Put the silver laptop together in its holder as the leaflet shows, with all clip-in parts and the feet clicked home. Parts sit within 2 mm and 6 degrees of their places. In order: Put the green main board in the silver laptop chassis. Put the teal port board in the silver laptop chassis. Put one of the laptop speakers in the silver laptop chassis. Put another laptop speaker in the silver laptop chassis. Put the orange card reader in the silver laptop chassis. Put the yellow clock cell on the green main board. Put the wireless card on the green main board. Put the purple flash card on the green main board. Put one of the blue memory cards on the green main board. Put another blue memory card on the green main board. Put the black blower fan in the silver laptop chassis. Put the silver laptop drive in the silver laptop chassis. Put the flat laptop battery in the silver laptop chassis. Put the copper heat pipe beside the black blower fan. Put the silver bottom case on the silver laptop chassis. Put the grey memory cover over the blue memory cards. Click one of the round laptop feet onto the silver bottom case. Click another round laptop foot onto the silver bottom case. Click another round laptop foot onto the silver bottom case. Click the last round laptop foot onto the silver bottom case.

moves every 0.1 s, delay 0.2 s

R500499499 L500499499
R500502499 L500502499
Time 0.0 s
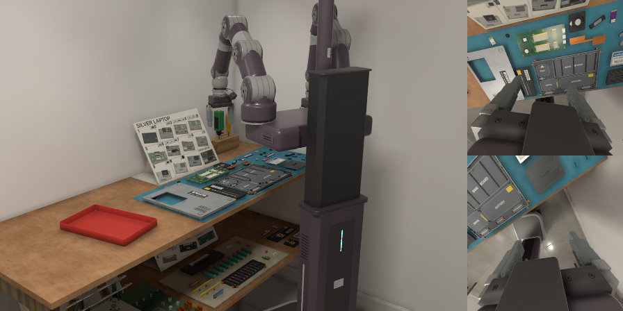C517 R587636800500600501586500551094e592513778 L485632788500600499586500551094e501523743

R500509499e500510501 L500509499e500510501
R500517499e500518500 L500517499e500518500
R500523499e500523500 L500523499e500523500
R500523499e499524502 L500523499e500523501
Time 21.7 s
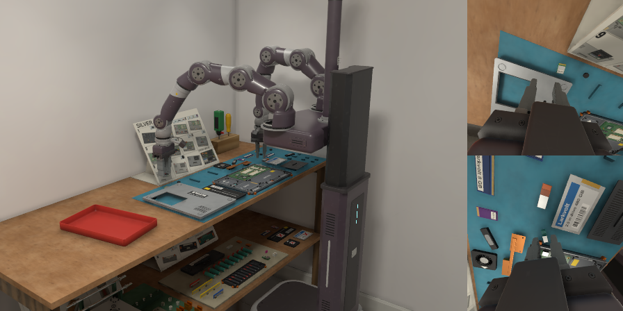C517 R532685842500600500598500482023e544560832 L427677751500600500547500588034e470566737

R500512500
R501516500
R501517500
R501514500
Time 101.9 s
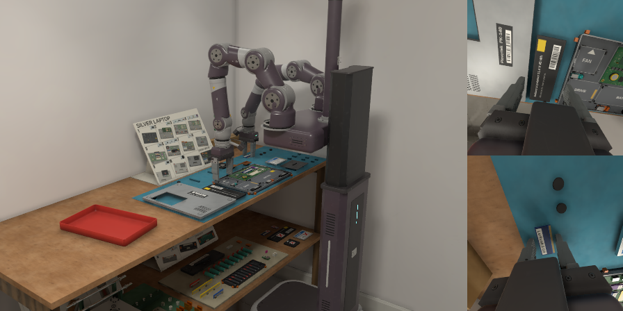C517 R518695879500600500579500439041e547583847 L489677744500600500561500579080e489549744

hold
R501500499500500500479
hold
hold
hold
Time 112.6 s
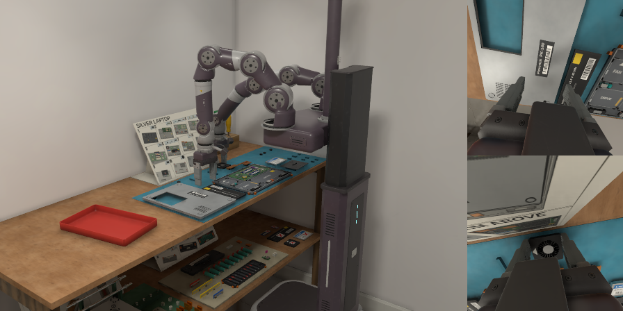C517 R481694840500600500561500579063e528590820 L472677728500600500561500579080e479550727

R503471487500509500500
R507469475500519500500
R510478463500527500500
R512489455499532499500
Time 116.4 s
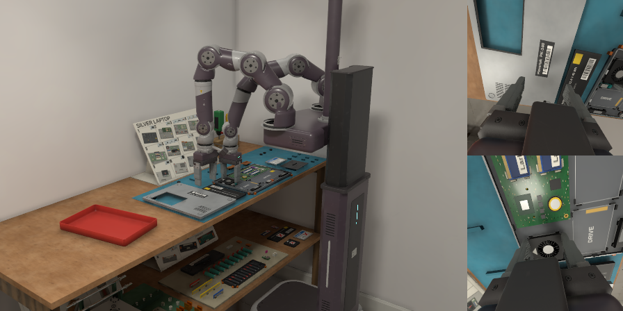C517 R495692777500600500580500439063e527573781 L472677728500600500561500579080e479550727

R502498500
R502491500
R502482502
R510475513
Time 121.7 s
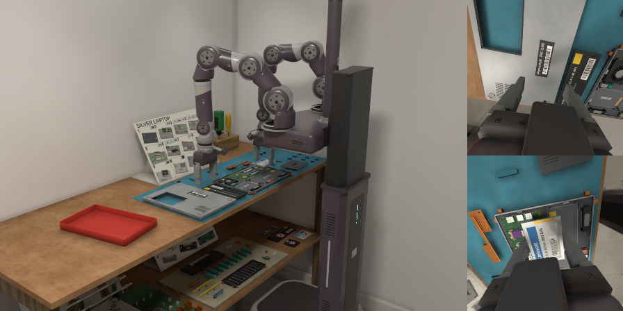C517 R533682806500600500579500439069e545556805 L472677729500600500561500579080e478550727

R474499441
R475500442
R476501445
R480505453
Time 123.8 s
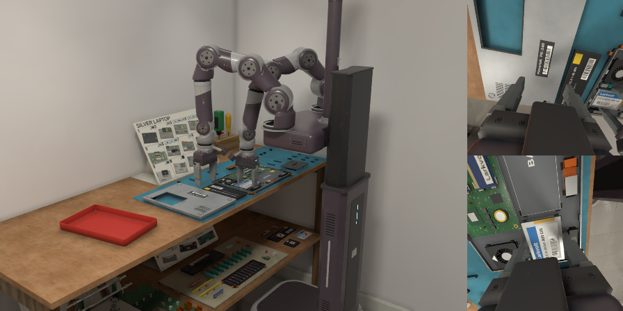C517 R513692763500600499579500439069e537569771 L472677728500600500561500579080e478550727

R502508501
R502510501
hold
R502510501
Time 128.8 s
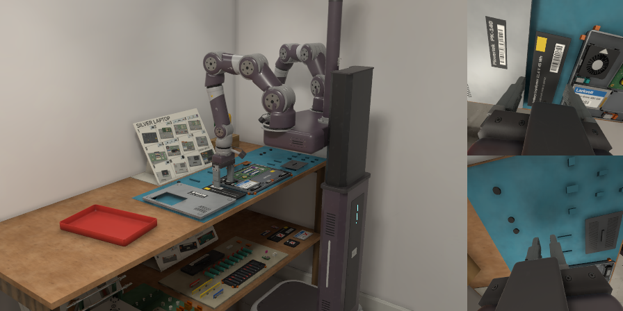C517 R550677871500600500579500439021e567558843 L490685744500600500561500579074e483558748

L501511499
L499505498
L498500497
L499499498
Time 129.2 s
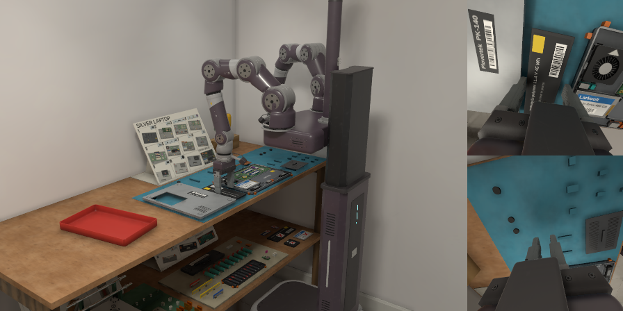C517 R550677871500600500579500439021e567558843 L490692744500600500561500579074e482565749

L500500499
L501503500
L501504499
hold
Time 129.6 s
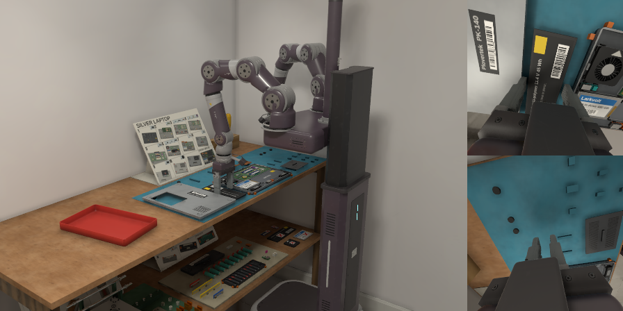C517 R550677871500600500579500439021e567558843 L490693744500600500561500579074e481566749

hold
hold
L501499500500500500460
L500499500500500500460
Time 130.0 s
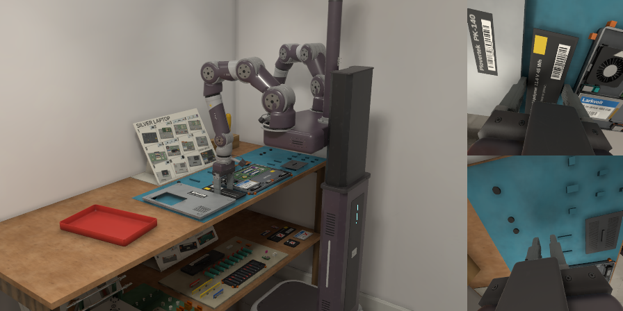C517 R550677871500600500579500439021e567558843 L490694744500600500561500579074e481567749

L500499499500500500460
L500499499500500500490
L501494499500500500490
L501484499500500500490
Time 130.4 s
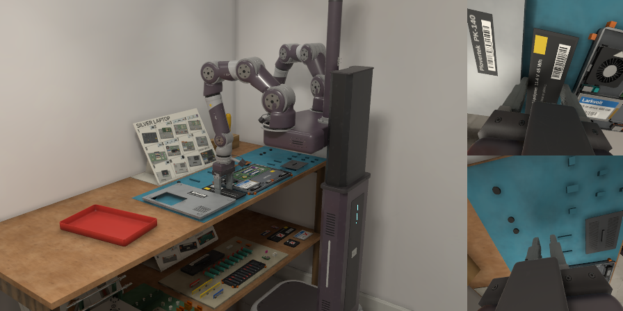C517 R550677871500600500579500439021e567558843 L490694744500600500561500579067e481567749

L507475505500505500500
L516469516500515500500
L527474526500524500500
R501499500 L535485533500531500500
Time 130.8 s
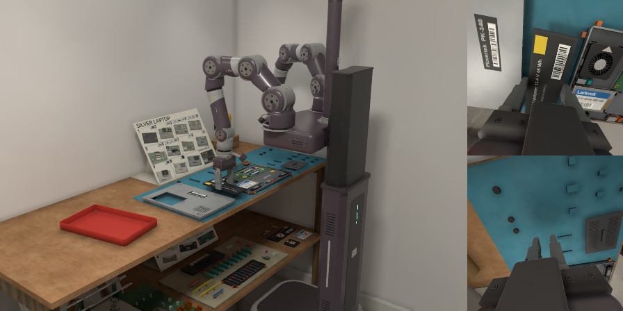C517 R550677871500600500579500439021e567558843 L491687745500600500565500576067e483561749

L539495537501534499500
L539498538501535499500
L539499537501536499500
L540499537501536500500
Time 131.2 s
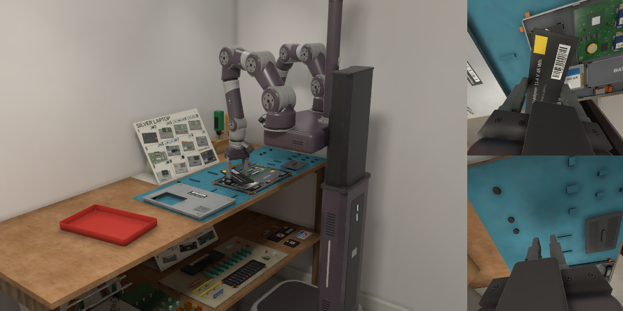C517 R550677871500600500579500439021e567558843 L505681759500600499591501541067e499554763

L540500537500536499500
L540500537500536499500
L539499537501535499500
L538499536501535500500
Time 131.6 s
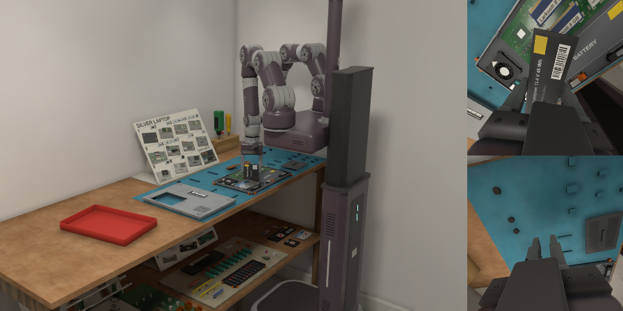C517 R550677871500600500579500439021e567558843 L521681775500600499600500491067e519554776

L533504532501531500500
L526511525501524500500
L517515516500516500500
L508516507
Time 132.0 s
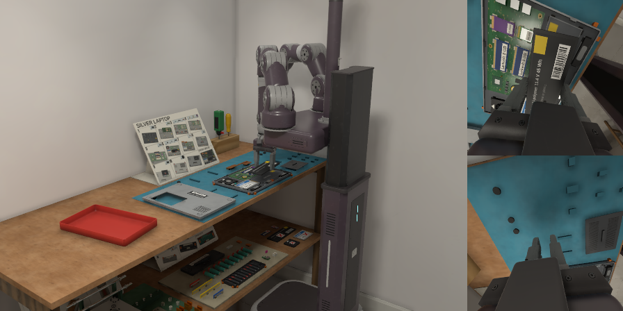C517 R550677871500600500579500439021e567558843 L535683789500600500585500447067e535555781

Re500500499 L502514502501502500500e502514510
L500510499
L500505499
hold
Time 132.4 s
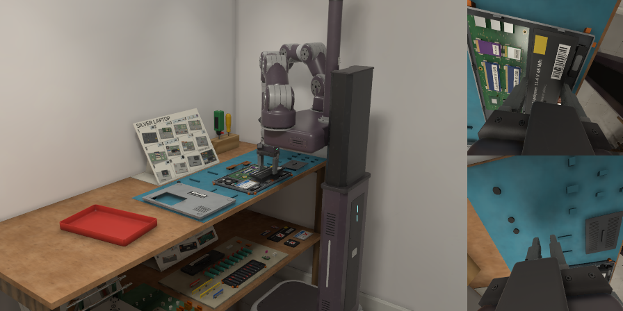C517 R550677871500600500579500439021e567558843 L538689792500600500579500439067e539561785

hold
hold
L500502499
L501505499
L501505499
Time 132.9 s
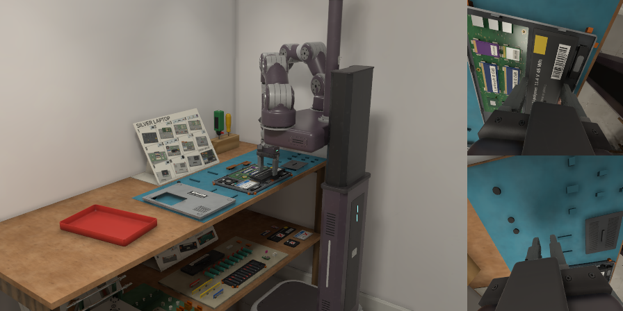C517 R550677871500600500579500439021e567558843 L538690792500600500579500439067e539563786

L500503498
L500503498
L500504499
L500504499
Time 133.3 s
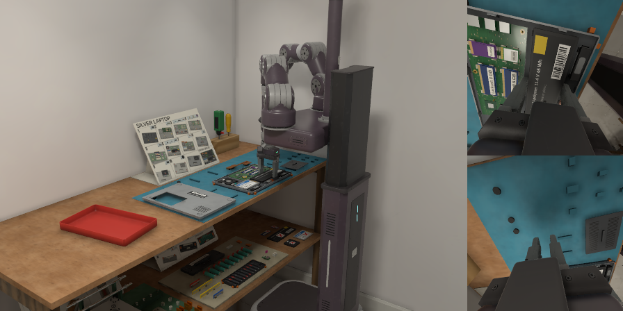C517 R550677871500600500579500439021e567558843 L538692792500600500579500439067e539565786

L500506499
L500508499
L500509498
L500510498
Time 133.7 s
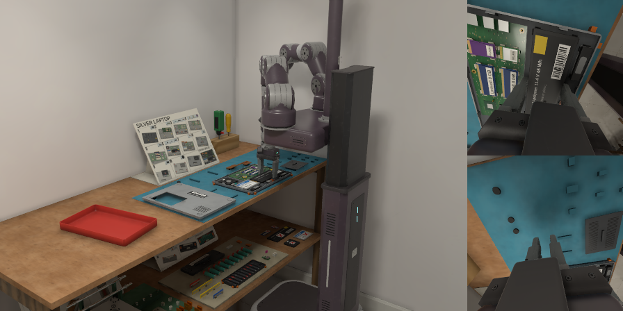C517 R550677871500600500579500439021e567558843 L538693792500600500579500439067e539566787

hold
hold
L500505498
L500501498500500500510
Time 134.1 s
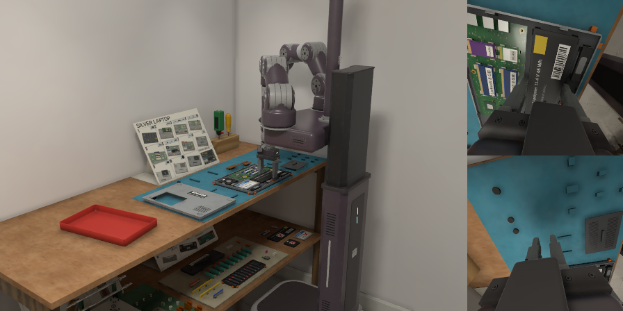C517 R550677871500600500579500439021e567558843 L538693792500600500579500439067e539566787

L500500498500500500505
hold
hold
R499499498 L500498499
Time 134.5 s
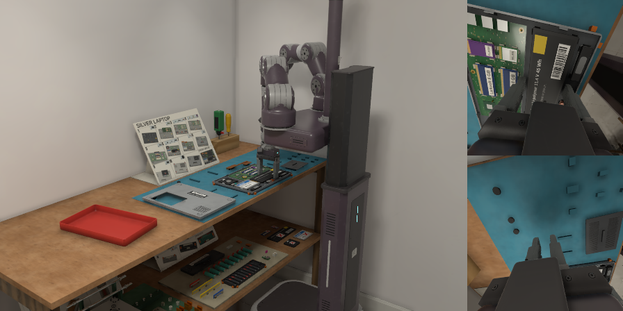C517 R550677871500600500579500439021e567558843 L538693792500600500579500439073e539566787

R494500494 L500489499
R486501488 L499479498
R475502479 L492467492500496500500
R464503472 L482461484500491500484
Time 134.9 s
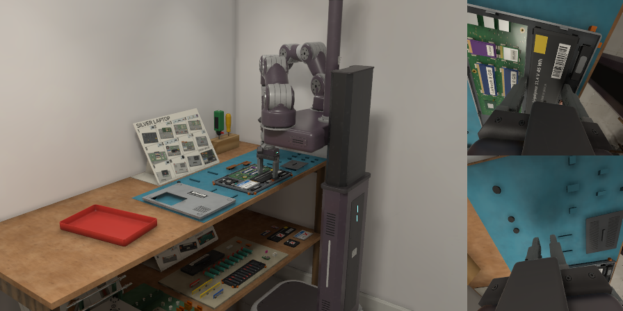C517 R549677871500600500579500439021e566558843 L538692792500600500579500439072e539564786

R457503467 L467470473500485500500
R455504466 L456485464500480500500
R455504466 L450494460500477500500
R457504468 L450498460499477500500
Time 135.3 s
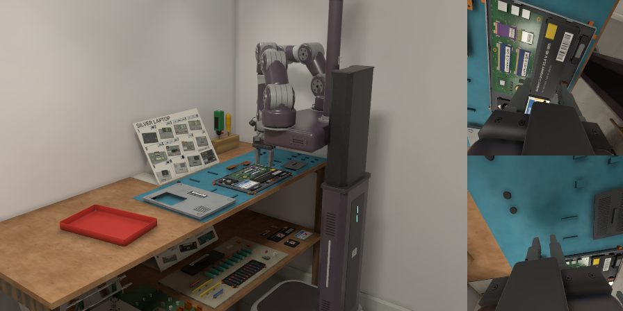C517 R536679860501600500579499439021e557560836 L531678787500600500586500448056e532551780

R462504470500500501500 L449499459499477501500
R468504475 L450500459499477501500
R479504483 L450500459500476501500
R489505491 L450500459500476501500
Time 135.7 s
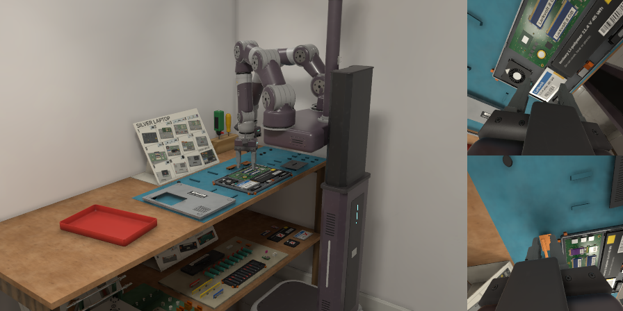C517 R518681847501600500579499439021e546563827 L511677770501600500598499478056e511549770

R496504497 L450500460499477501500
L450499460499477501500
R501499500 L450499460499477501500
L450499460499476501500
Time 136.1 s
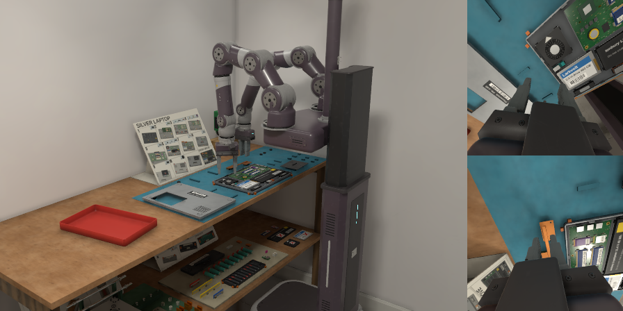C517 R512683842500600500579500439021e542566824 L490677754501600501599499512056e491549753

L451500460499476501500
L450499460500476501500
L450499459500477500500
L449498459500477500500
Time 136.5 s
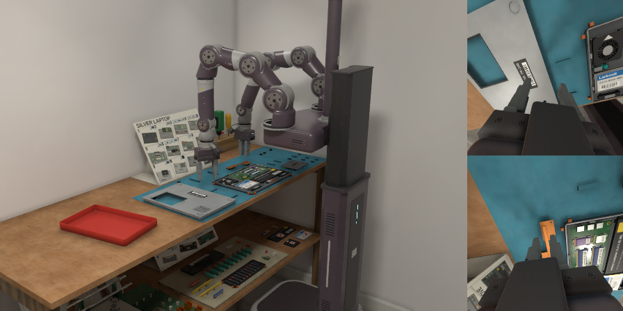C517 R512683842500600500579500439021e542566824 L470677738500600500590500543056e480550735

L455499463499479501500
L462499468499482501500
L473499477499486501500
L483499486499491501500
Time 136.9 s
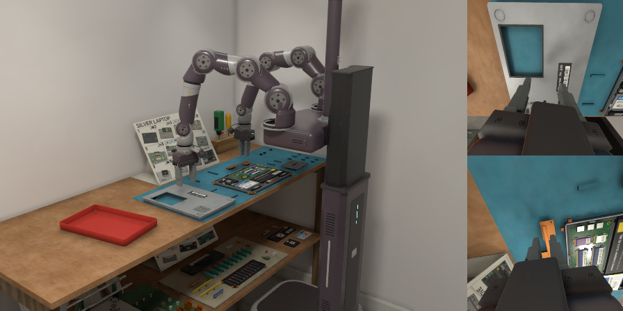C517 R512683842500600500579500439021e542565824 L450677722501600501572499569056e473553720

L492499493
hold
hold
hold
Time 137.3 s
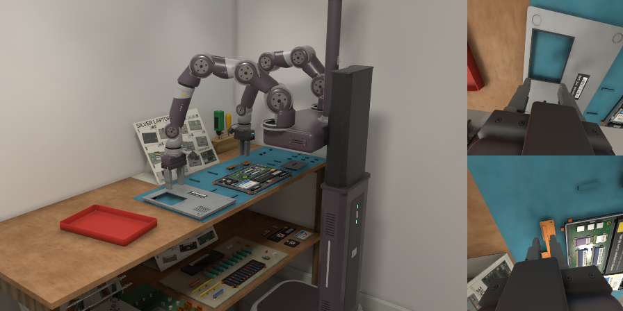C517 R512683842500600500579500439021e542566824 L442677715500600500561500579056e471556715

hold
hold
L502498501
R502499501
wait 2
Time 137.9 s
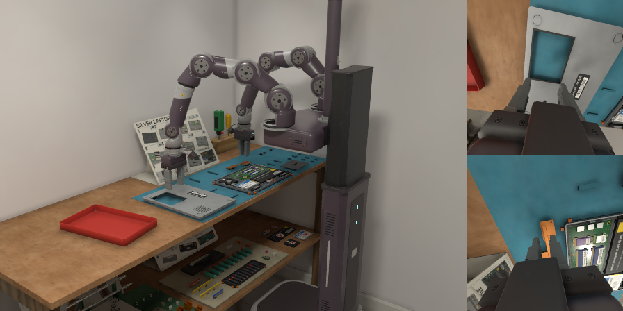C517 R512683842500600500579500439021e542566824 L442677715500600500562500579056e471556715

hold
R501506500
R501512500
R501516500
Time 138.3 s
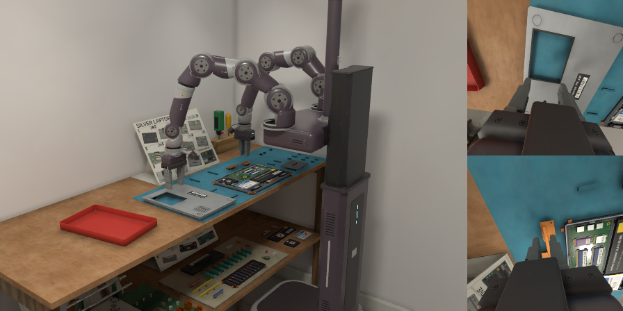C517 R512683843500600500579500439021e542565824 L442677715500600500562500579056e471556715

R501516500
R502514500
R501510500
R501505500
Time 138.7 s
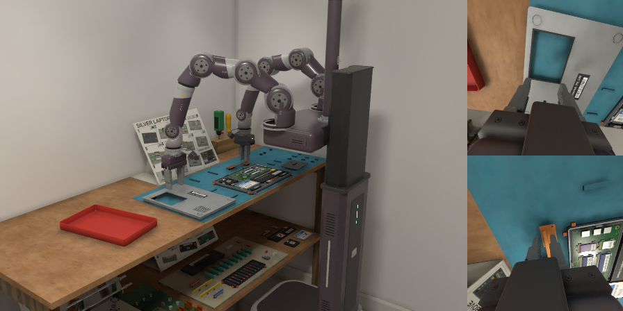C517 R512690843500600500579500439021e541571825 L442677716500600500562500579056e471556715

hold
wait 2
R501498500
hold
hold
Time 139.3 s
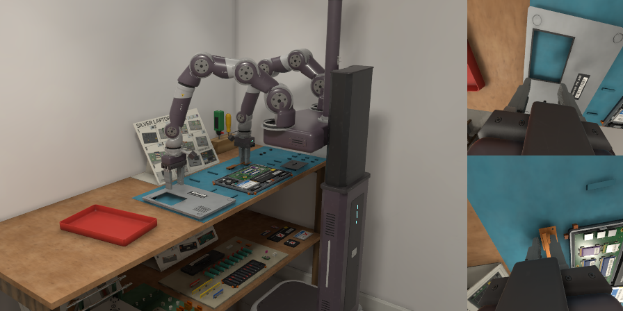C517 R512692843500600500579500439021e540573825 L442677715500600500562500579056e471556715

R502499500
hold
hold
R501499500500501500479
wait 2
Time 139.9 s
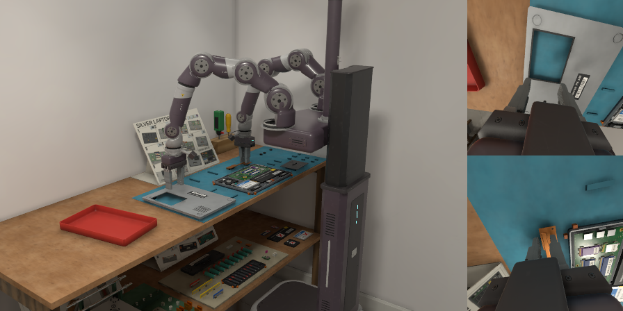C517 R512692843500600500579500439021e540573825 L442677715500600500562500579056e471556715

hold
R501498500
R501489500
R501479497
R496475480
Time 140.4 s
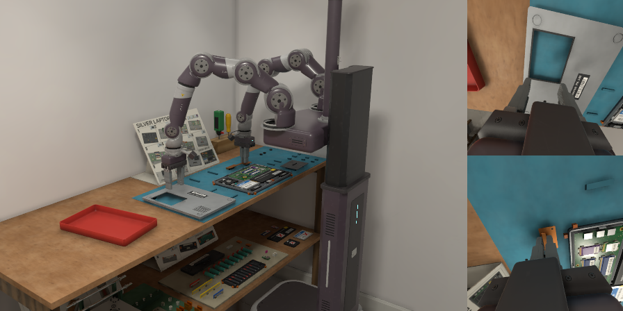C517 R512691843500600500579500438008e540573825 L442677715500600500562500579056e471556715

R491477460
R487485446
R485494439
R485499436
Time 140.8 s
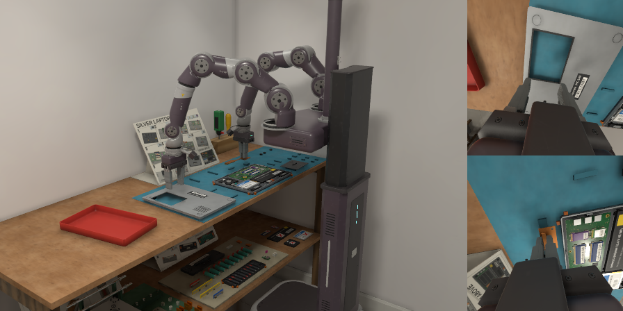C517 R510683835500600500579501438008e540564819 L442677716500600500561500579056e471556715

R485500439
R487503445
R490506455
R494510473
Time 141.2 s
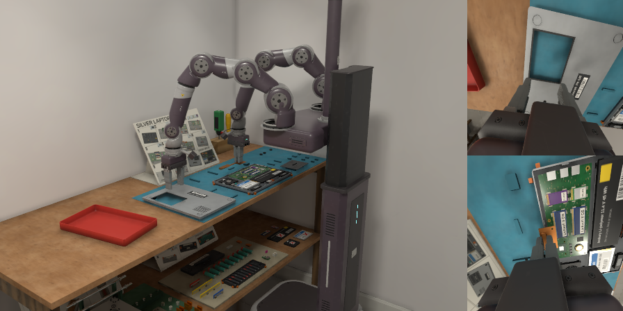C517 R504681809500600501579500438008e535562802 L442677715500600500562500579056e471556715

R498513488
R500512497
R500508499
R501504500
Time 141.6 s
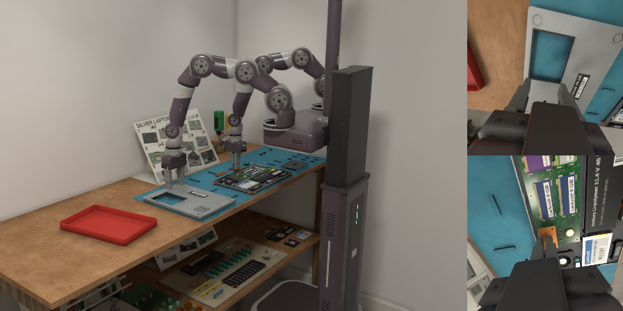C517 R500685796500600500579500438008e533566794 L442677715500600500562500579056e471556715

hold
hold
hold
R502502500
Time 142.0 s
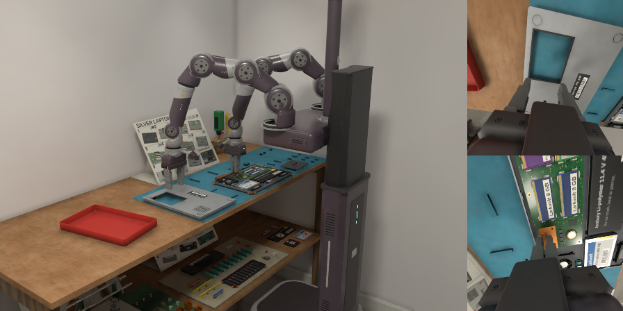C517 R500688796500600500579500438008e532568794 L442677715500600500561500579056e471556715

R502504499
R502504499501501500500
R501503500
R501503500
R501503500
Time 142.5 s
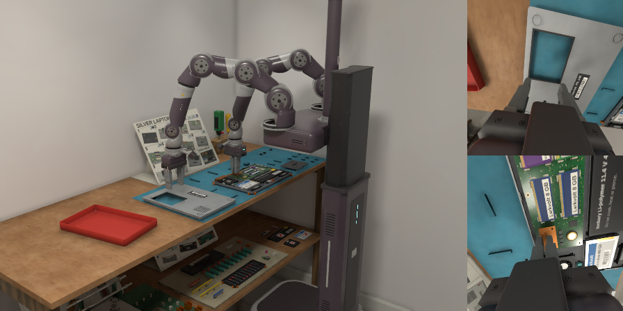C517 R500689796500600500578500438008e532570794 L442677715500600500562500579056e471556715

R501504500
R501505501
R502507501
R502509501
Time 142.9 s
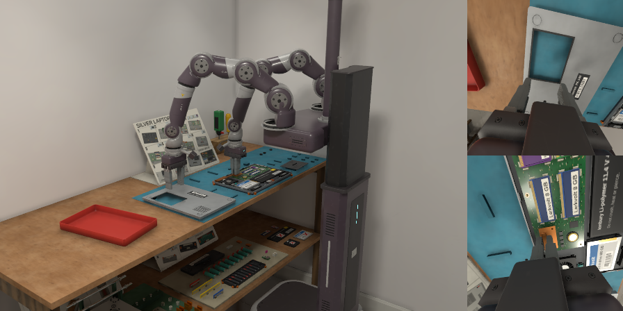C517 R500690796500600500578500438008e531571794 L442677715500600500562500579056e471556715

hold
hold
R502511501
R502513501
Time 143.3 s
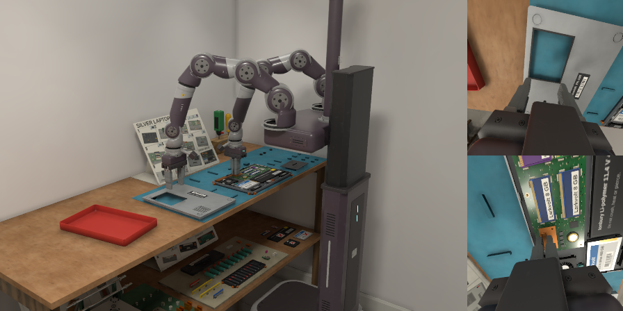C517 R500691796500600500578500438008e531571794 L442677715500600500562500579056e471556715

R503513501
hold
hold
R502506501
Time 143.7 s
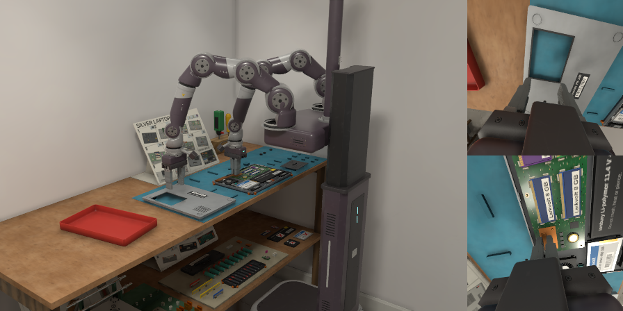C517 R500691796500600500578501438008e531572794 L442677715500600500562500579056e471556715

R502501501500500500510
R502500501500500500506
R503500500
hold
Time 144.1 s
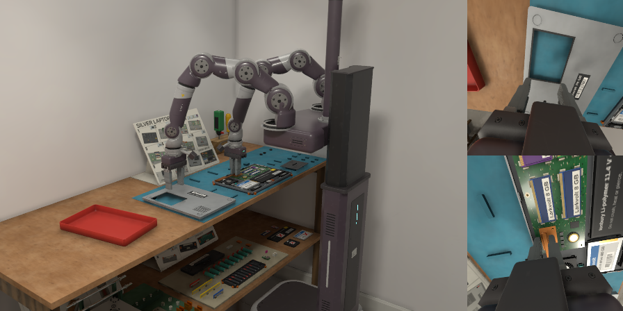C517 R500691796500600500578500438018e531571794 L442677715500600500561500579056e471556715

R502497500 L503500500
R501489500 L502507500
R503479501 L502515500
R512470506 L502521499
